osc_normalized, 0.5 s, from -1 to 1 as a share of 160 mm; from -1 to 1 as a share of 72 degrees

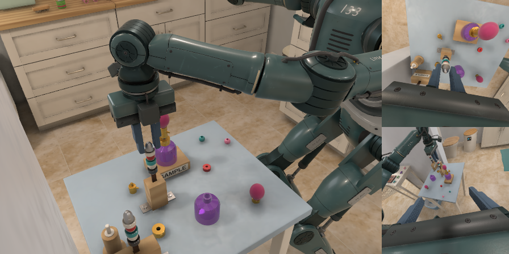R 347 -135 357, 54 64 -55, 71 -69 -12, 110. L 620 252 182, 0 1 -100, -96 -27 0, 22. Base. Camera 606 738 590, -12 -78 -61, -99 17 -3

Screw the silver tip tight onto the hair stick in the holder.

[0.000, 0.000, 0.000, 0.000, 0.000, 0.000, -1.00, 0.000, 0.000, 0.000, 0.005, -0.009, 0.829, 0.60, 0.000, 0.000, 0.000]
